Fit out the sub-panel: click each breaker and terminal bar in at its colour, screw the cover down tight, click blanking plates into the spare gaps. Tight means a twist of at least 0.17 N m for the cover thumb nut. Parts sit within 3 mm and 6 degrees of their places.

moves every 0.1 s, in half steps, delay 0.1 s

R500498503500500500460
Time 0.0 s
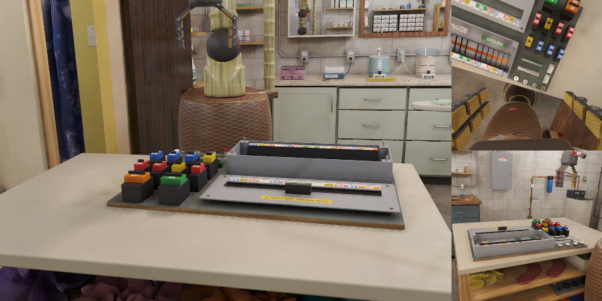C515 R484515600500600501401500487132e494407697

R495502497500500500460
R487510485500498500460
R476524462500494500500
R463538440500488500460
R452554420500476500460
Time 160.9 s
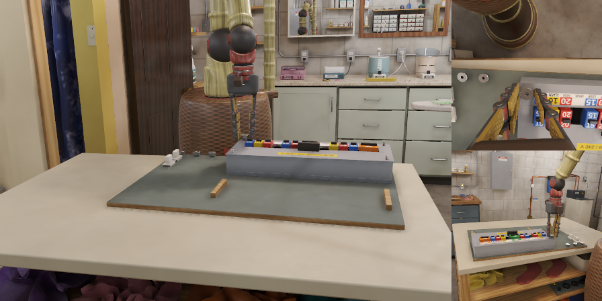C515 R510579606500600501599500486025e502424666

R497496503500514500500
R495496504500558500500
R495496504500600500500
R495496504500624500493
R495496504500628500504
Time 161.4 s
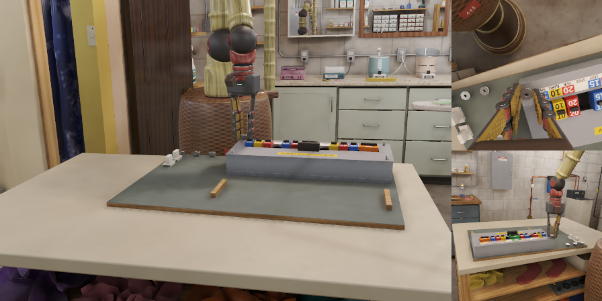C515 R510579606500600501576500435022e501424666

R495496504500628500500
R498496504500628500500
R498496504500628500500
R498496504500628500500
R498496504502628499500
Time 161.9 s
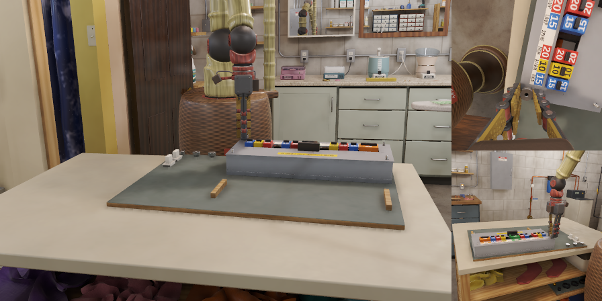C515 R509579607500600500487500401022e501423667

R500496503500628497500
R500496503499628498500
R500496503500628500500
R501496502502628499500
R501496502500628497500
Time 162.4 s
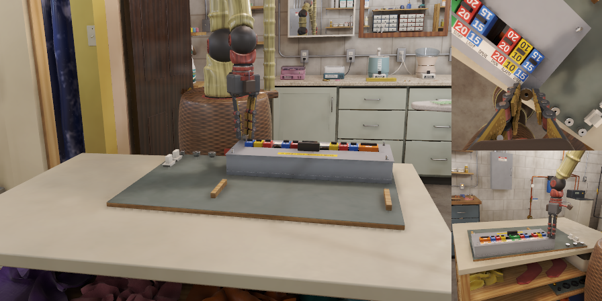C515 R510579607499600501403500477022e502423666

R500496500499628498500
R500496500499628498500
R500498500499628498500
R500498500499628498500
R499498498500628500500
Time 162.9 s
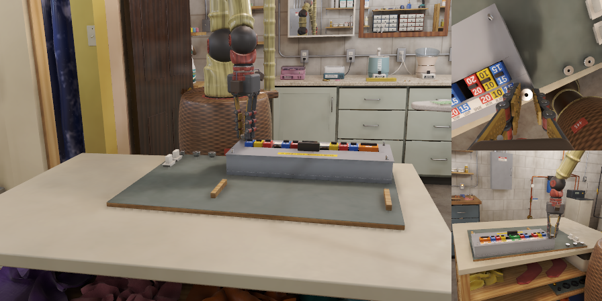C515 R510579607500600501428499569022e502424666

R499498498500630500500
R499498498499630498500
R499498498497628500500
R497498497497628500500
R497498497498628501500
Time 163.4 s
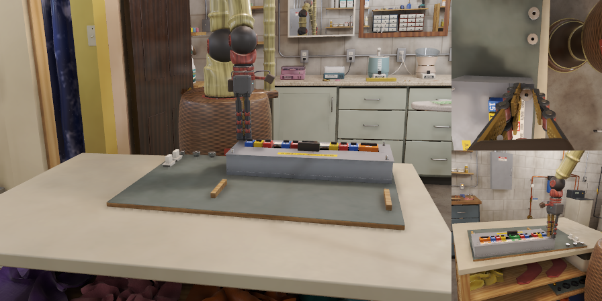C515 R510579607500600501540499592022e502424666

R496498498500628500500
R496498498500620500510
R496496498497580500507
hold
hold
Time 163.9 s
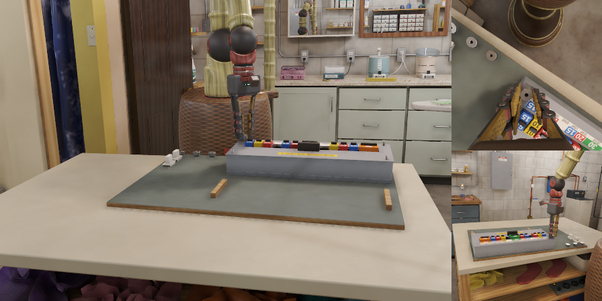C515 R510579606500600501594500535022e502424666

R497496500500500500500
hold
hold
hold
hold
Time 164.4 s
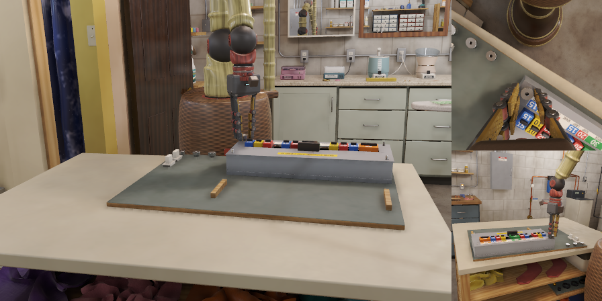C515 R510579606500600501594500535029e502424666

R498498501500450500500
R498498501500400500500
R500498503500374500500
R498498504500372500500
R498496504500372500500
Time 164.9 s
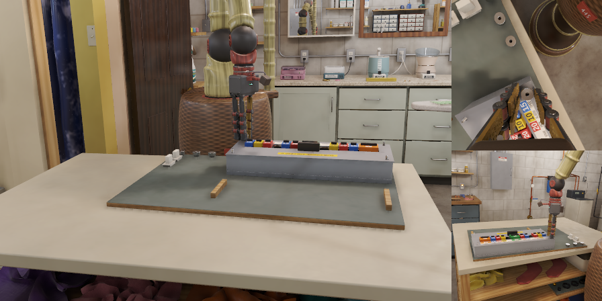C515 R510579606500600501544499590029e502424666

R498496504500372500500
R498496504499372498500
R498498504499372498500
R497498503500372500500
R495498504500372500500
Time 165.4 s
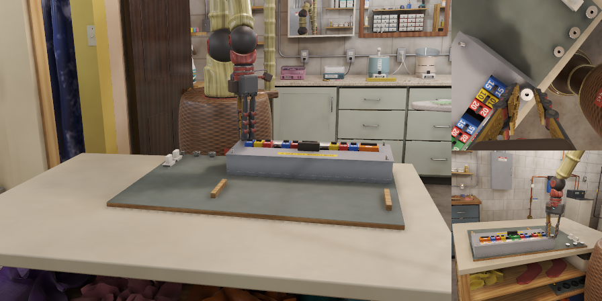C515 R510579607500600501439500580029e502424666

R497496503500372500500
R497496503500372500500
R497496503498372501500
R494498502500372500500
R496498501500372500500
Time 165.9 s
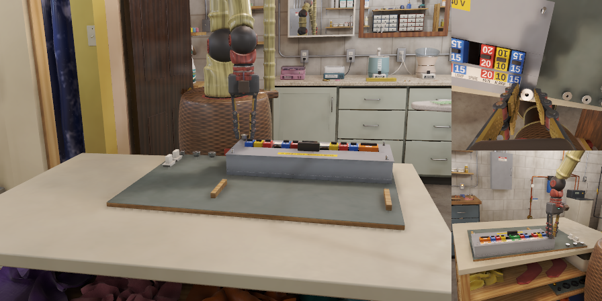C515 R510579607500600500400500493029e502423666

R496498501500372500500
R497496500500372500500
R496496501500372500500
R497496500500372500500
R497498500499372498500
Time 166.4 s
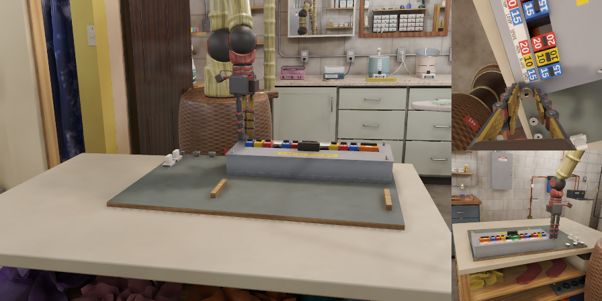C515 R509579607500600501472501404029e501424666

R499498498499372498500
R497498500498372501500
R498498501498372501500
R501496502500372500500
R500496500500372500500
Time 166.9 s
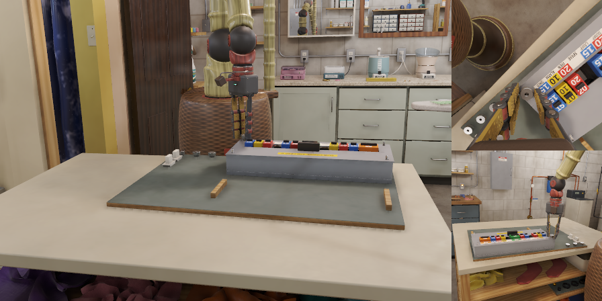C515 R510579606500600501573501432029e501424666

R500496500500378500489
R498498501500414500500
R498498501500458500500
R497498503499492498500
R497498503499514498500
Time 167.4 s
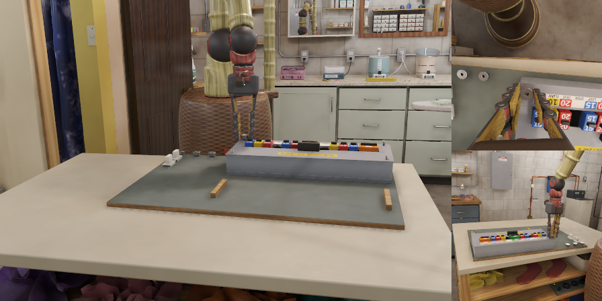C515 R510579606500600501599500486024e502424666

R497498503500558500500
R495496504500600500492
R495496504500624500500
R495496504500628500504
R498496504502628499500
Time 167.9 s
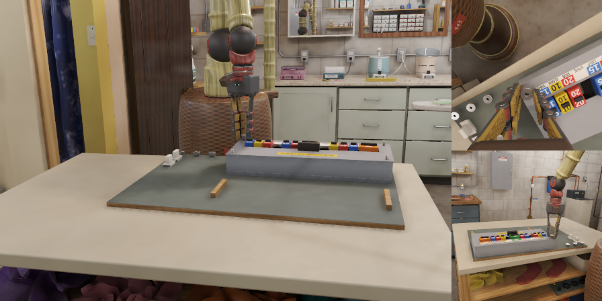C515 R509579606500600500560500420023e501424666

R498496504502628499500
R498496504500628500500
R498496504500628500500
R498496504500628500500
R498496504500628497500
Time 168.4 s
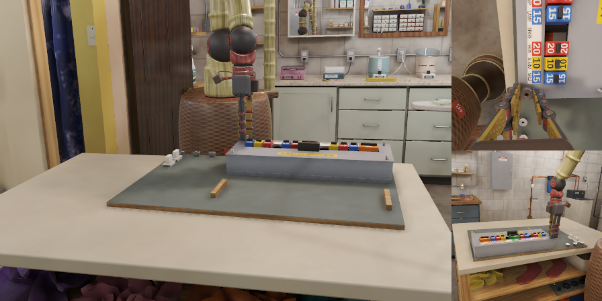C515 R510579607499600500455500410022e502424666

R500496503500628497500
R500496503502628499500
R500496503502628499500
R501496502500628500500
R500496500499628498500
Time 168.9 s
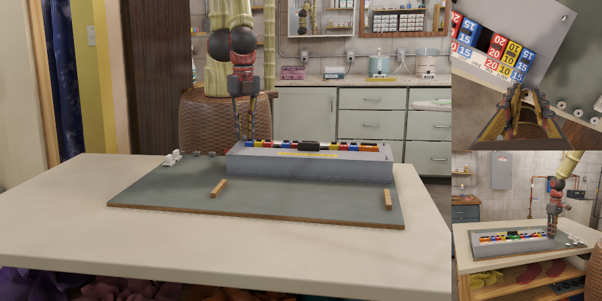C515 R510579607499600501400499499022e502424666

R500496500499628498500
R500496500499628498500
R500496500499628498504
R499496498499628498500
R499496498499628498500
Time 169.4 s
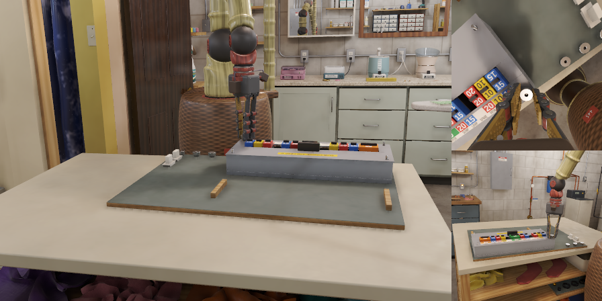C515 R510579607500600501454499589022e502424666

R499496498500628500500
R499496498500628500500
R497496497500628500500
R497496497498630501500
R496496498498630501500
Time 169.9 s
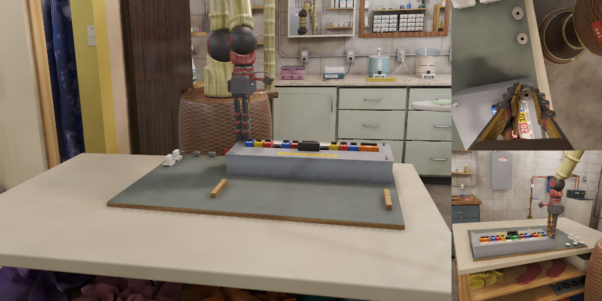C515 R510579607500600501559499581022e502424665

R496496498498620501510
R496496498497578500507
R496496498497534500500
hold
hold
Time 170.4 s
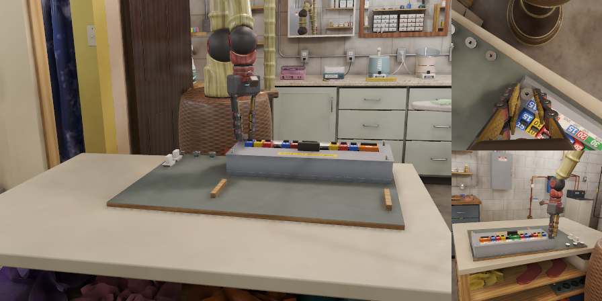C515 R510579606500600500594500535032e502424666

hold
hold
hold
R498498504500450500500
R500498503500400500500
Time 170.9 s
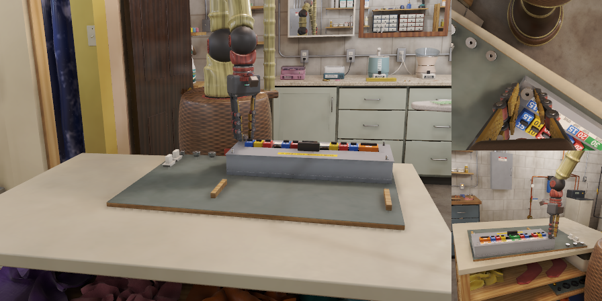C515 R510579606500600500590500544029e502424666

R500498503500374500500
R500496503500372500500
R498496504500372500500
R498496504500372500500
R498498504500372500500
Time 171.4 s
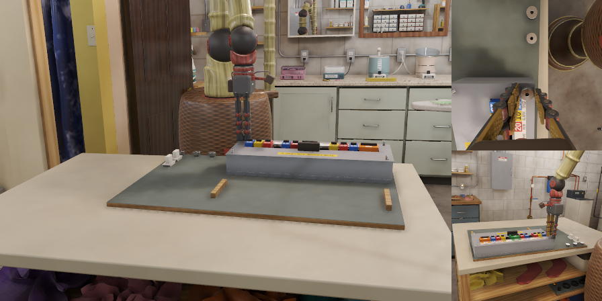C515 R510579606500600500501500600029e502424666

R498498504500372500500
R497498503500372500500
R495496504500372500500
R495496504500372500500
R495496504498378501482
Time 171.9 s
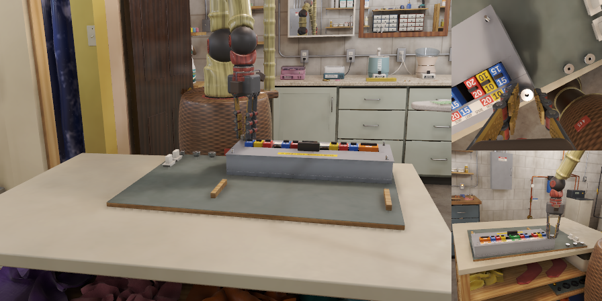C515 R510579607500600501417500556029e502424666

R497498503498414501500
R498498501500458500500
R498498501502492499500
R497496500500514500500
R498496501500554500500
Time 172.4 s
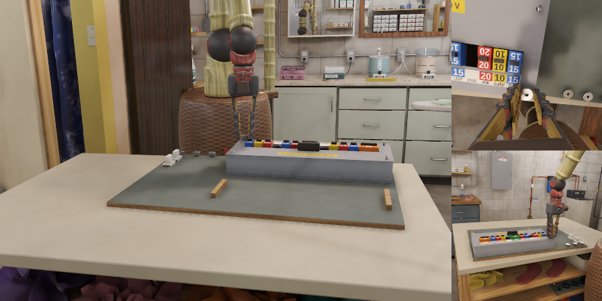C515 R510579607500600501401500512023e502424666

R500496500500592500500
R500496500499612498500
R500496500499616498500
R499496498499618498500
R499496498500618500500
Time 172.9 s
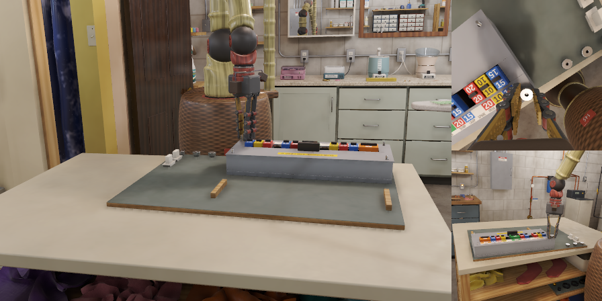C515 R510579607500600501447499585022e502424666

R497496500500618500500
R497496500500614500500
R497496500500600500500
R497496500498578501500
R497496500498546501500
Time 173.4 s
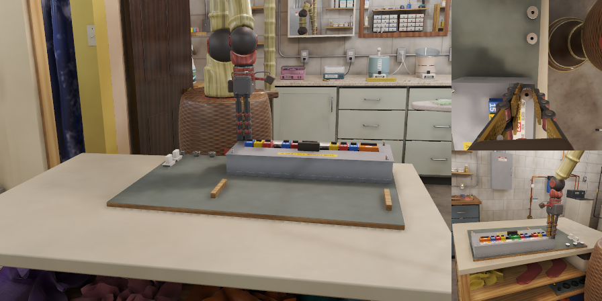C515 R510579606500600501528499596022e502424665

hold
R498496501500504500500
hold
hold
R496496501499538498500
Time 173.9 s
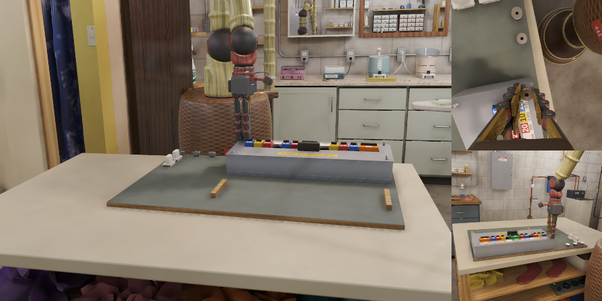C515 R510579606500600501541499591022e502424665

R496496501499570498500
R496496501500560500500
R496496501500526500500
hold
hold
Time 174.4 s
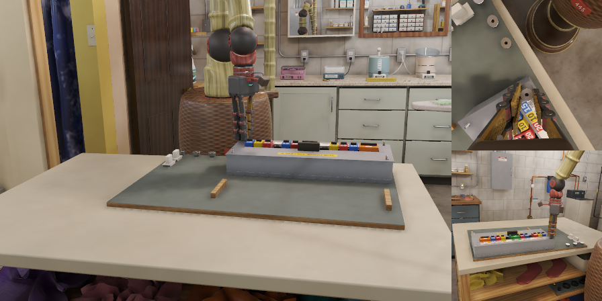C515 R510579606500600501570499572022e502424666

R496496501500538500500
R496496501500570500500
R496496501500560500500
R496496501500526500500
hold
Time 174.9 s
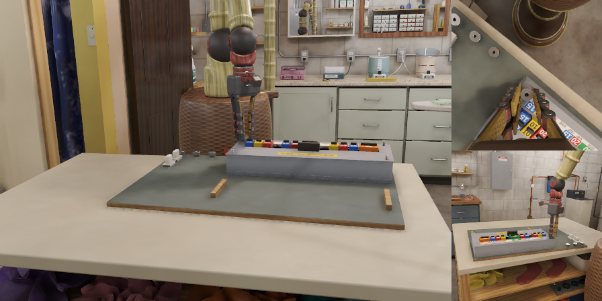C515 R510579606500600500590500544022e502424665

hold
R498498501
hold
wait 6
R498498501500500500505
R498496501500502500500
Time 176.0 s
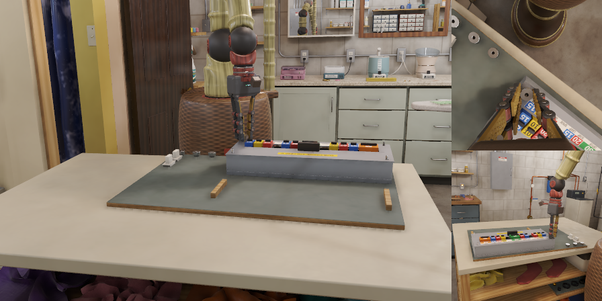C515 R510579606500600501590500544022e502424665

R497496503500504500510
R497496503500504500507
R497496503
hold
hold
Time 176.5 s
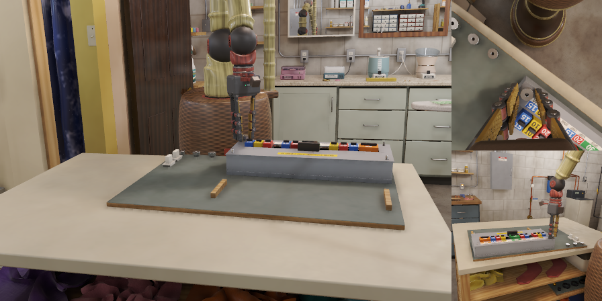C515 R510579606500600501591500542032e502424665

hold
hold
hold
R498496501500462500500
R500496503500426500500
R500498503500406500500
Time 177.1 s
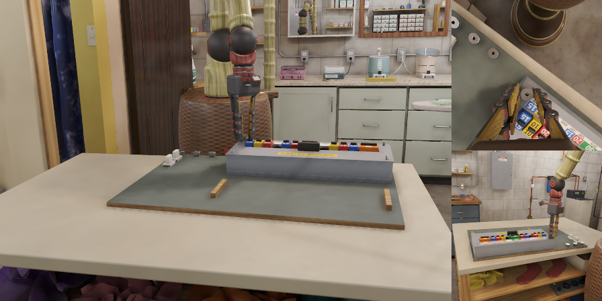C515 R510579606500600501583500556029e502424665

R500498503500404500500
R498498501500404500500
R497496503500410500482
R498496504500436500500
R498496504499466498500
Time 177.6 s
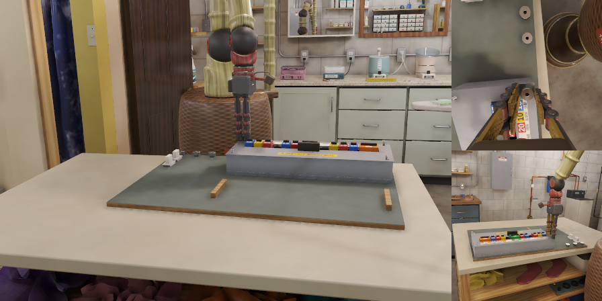C515 R510579606500600501518499598029e502424666

R498498501499492498500
R497498500500512500500
R497498500500540500500
R497498500500560500500
R497498500499548498500
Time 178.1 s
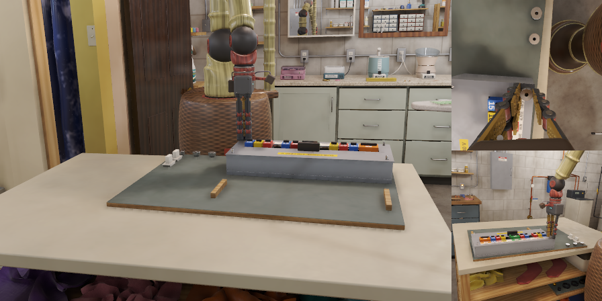C515 R510579607500600501526499596022e502424665

hold
hold
hold
R497498500500538500500
R497498500500570500500
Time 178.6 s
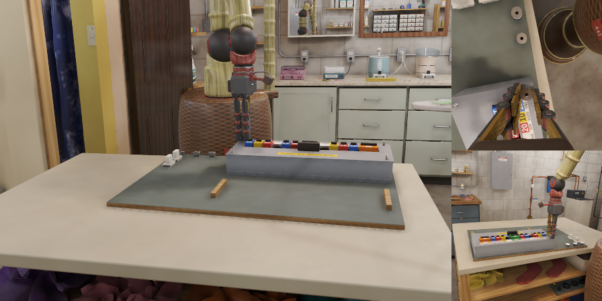C515 R510579607500600501541499591021e502424666

R497498500500562500500
hold
hold
hold
R497496500500538500500
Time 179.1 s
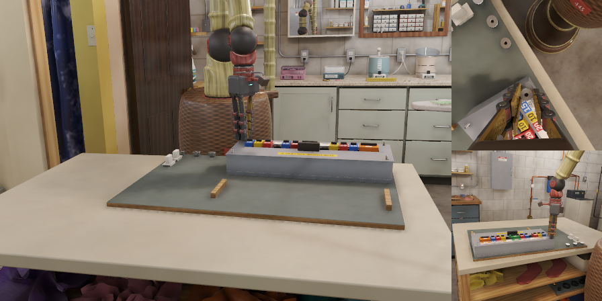C515 R510579606500600501570499572021e502424665

R497496500500570500500
R497496500500560500500
R497496500500526500500
hold
hold
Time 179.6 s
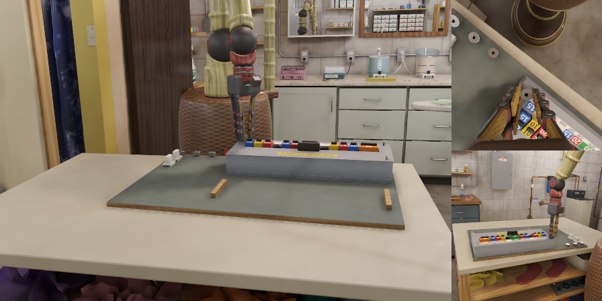C515 R510579606500600501590499544021e502424665

R497496500500500500510
R497496500500500500507
hold
hold
hold
hold
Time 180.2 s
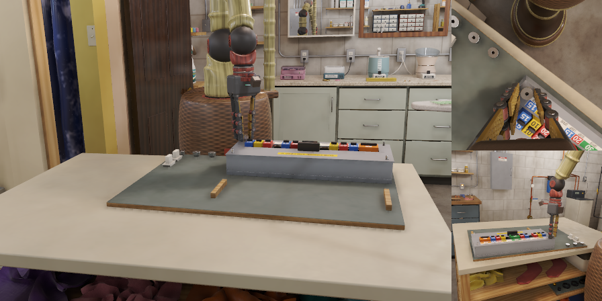C515 R510579606500600501590500543029e502424665

R498498504500492500500
R498498504500454500500
R498498504500412500500
R498498504500386500500
R498498504500382500500
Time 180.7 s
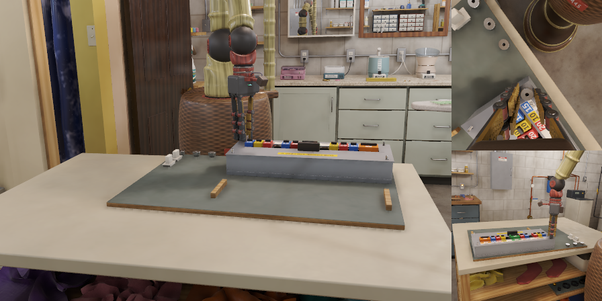C515 R510579606500600501559499581029e502424665

R497496503500382500500
R498496501500382500500
R498496501500380500500
R497498503500380500500
R497498503500380500500
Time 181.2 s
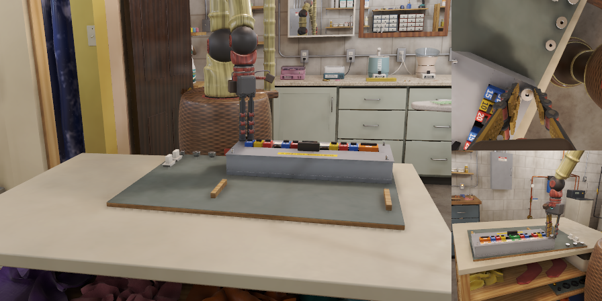C515 R510579606500600501461499592029e502424666

R497498503500382500500
R497496503500382500500
R497496503500382500500
R496496501500382500500
R496498501500380500500
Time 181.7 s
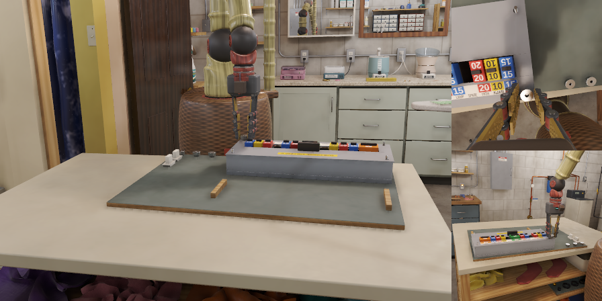C515 R510579607499600501401499515029e502424666

R496498501500380500500
R498498501500382500500
R498496501500382500500
R498496501500382500500
R496496501500380500500
